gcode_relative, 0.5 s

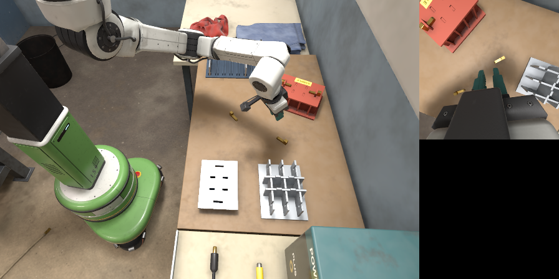R 809 132 147, 30 24 -92, 60 -80 -1, 20. Base. Camera 699 -463 823, -13 55 -83, 98 18 -3

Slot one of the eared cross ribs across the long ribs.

G91 G1 X-44.6 Y129.2 Z8.5 A0.2 B-0.3 C19.5 S19.8
